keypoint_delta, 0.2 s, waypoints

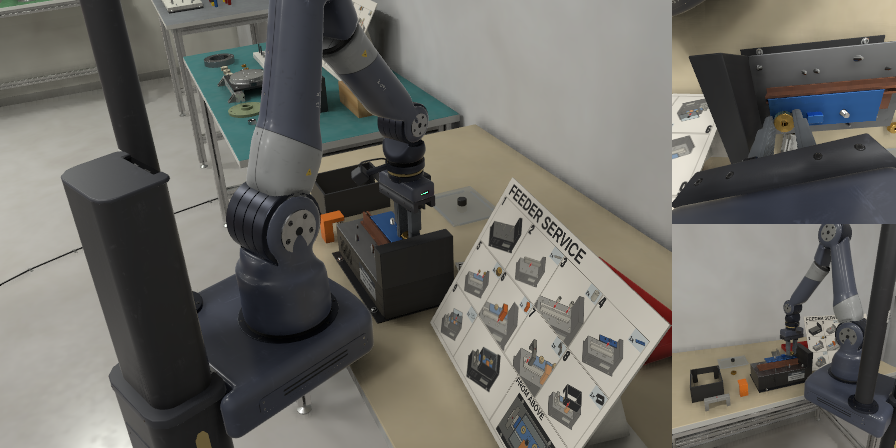R 73 655 1137, 0 100 0, -50 0 87, 27. Base. Camera 1629, -5 48 88, 100 10 0

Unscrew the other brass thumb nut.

R500500500507501486493501513 B500500500
